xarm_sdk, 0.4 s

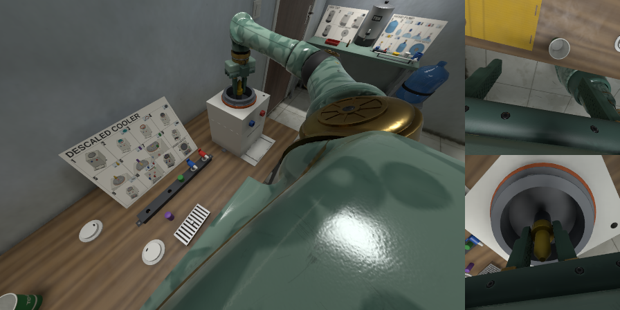R 446 -572 298, 0 0 -100, -43 -90 0, 29. L 301 415 347, 1 0 -100, 0 -100 0, 110. Base. Camera 90 -59 671, 36 -47 -80, -79 -61 0
right.set_servo_cartesian([445.6, -572.2, 298.4, -179.9, -0.1, -25.8])
right.set_gripper_position(225)
left.set_servo_cartesian([301.3, 414.6, 347.4, 179.9, -0.5, 0.0])
left.set_gripper_position(850)
base.move(0.0, 0.0, 0.0)

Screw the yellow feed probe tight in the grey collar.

right.set_servo_cartesian([446.0, -572.2, 299.0, -180.0, 0.0, -75.7])
right.set_gripper_position(218)
left.set_servo_cartesian([301.3, 414.6, 347.3, 179.9, -0.5, 0.0])
base.move(-0.1, 0.0, 0.0)
